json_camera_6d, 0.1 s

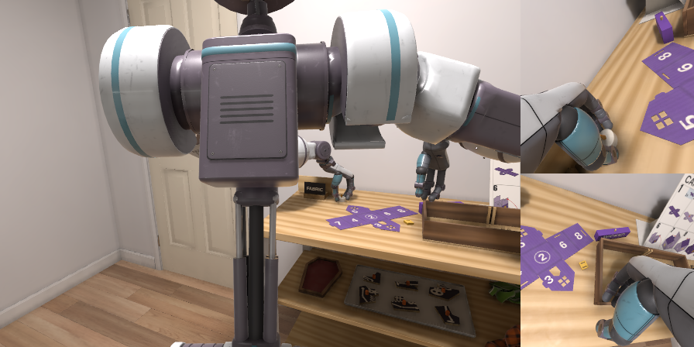R 507 60 945, -29 96 -1, 76 24 60, 34, tips 21 31 153, 30 85 154, 6 85 154. L 369 104 1373, 4 97 25, -91 14 -38, 31, tips 22 -31 154, 30 -82 155, 6 -82 155. Base. Camera 473, -4 -97 -24
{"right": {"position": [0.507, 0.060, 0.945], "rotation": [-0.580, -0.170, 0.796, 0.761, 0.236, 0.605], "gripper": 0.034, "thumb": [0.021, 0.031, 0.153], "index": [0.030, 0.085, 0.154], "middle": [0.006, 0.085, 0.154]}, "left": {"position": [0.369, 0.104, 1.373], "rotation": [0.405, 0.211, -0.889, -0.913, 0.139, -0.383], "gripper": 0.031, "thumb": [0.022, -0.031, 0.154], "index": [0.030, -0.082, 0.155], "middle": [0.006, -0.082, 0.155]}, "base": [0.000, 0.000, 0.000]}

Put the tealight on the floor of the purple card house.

{"right": {"position": [0.507, 0.060, 0.945], "rotation": [-0.580, -0.170, 0.796, 0.761, 0.236, 0.605], "gripper": 0.034, "thumb": [0.021, 0.030, 0.153], "index": [0.030, 0.086, 0.154], "middle": [0.006, 0.085, 0.154]}, "left": {"position": [0.369, 0.104, 1.373], "rotation": [0.406, 0.211, -0.889, -0.913, 0.139, -0.383], "gripper": 0.016, "thumb": [0.022, -0.033, 0.153], "index": [0.031, -0.082, 0.155], "middle": [0.006, -0.081, 0.154]}, "base": [0.000, 0.000, 0.000]}
